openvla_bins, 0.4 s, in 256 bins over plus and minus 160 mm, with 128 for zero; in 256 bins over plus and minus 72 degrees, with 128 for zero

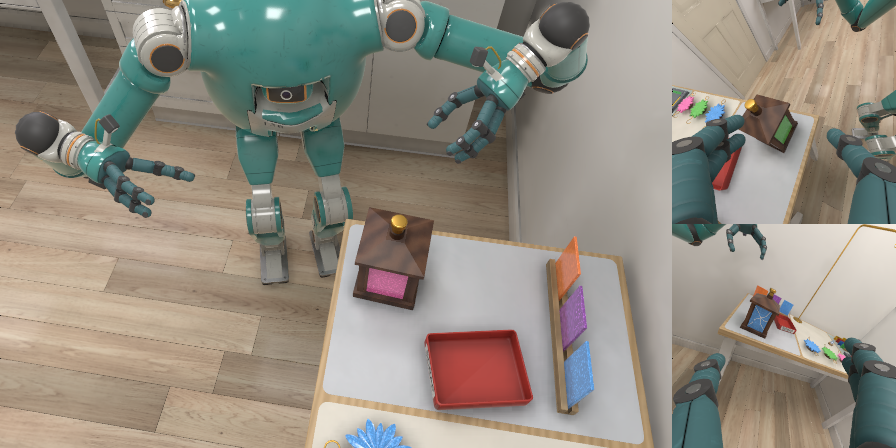R -284 -58 894, 92 40 -3, -19 38 -90, 126, tips 0 -75 146, 12 74 147, -12 74 147. L 185 -147 888, -69 65 32, -19 -58 79, 91, tips 0 57 146, 12 -51 147, -12 -51 147. Base. Camera 1691, 1 -56 -83

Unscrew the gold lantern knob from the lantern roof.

149 151 127 99 109 130 255 128 128 128 128 128 128 128 128 128 110 150 106 129 160 123 129 128 120 128 128 139 128 128 139 128 128 128 128
